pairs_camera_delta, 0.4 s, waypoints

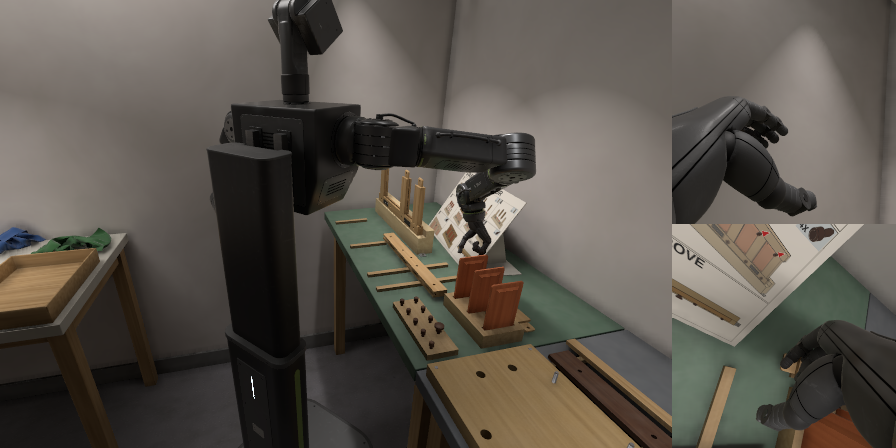R 427 97 1127, -42 87 26, 89 45 -6, 29, tips 13 11 105, 13 67 105, 5 37 62, -8 34 56, -18 33 50. L -6 -328 1338, 80 -13 59, 37 88 -30, 62, tips 13 -2 104, 18 -77 105, 3 -77 106, -11 -78 102, -23 -78 91. Base. Camera 640, 0 -92 -39

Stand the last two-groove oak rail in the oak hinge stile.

R: position x=+31 y=+37 z=-24 rotation rx=-6.5 ry=-13.5 rz=-25.2 thumb thumb_x=+0 thumb_y=+0 thumb_z=+0 index index_x=+0 index_y=+0 index_z=+0 middle middle_x=+0 middle_y=+0 middle_z=+0 ring ring_x=+0 ring_y=+1 ring_z=+0 little little_x=+1 little_y=-1 little_z=+0 | L: position x=+0 y=+0 z=+0 thumb thumb_x=+0 thumb_y=+0 thumb_z=+0 index index_x=+0 index_y=-1 index_z=+0 middle middle_x=+0 middle_y=+0 middle_z=+0 ring ring_x=+0 ring_y=+0 ring_z=+0 little little_x=+0 little_y=-1 little_z=+0 | base forward=+0 left=+0 turn_left=+0.0
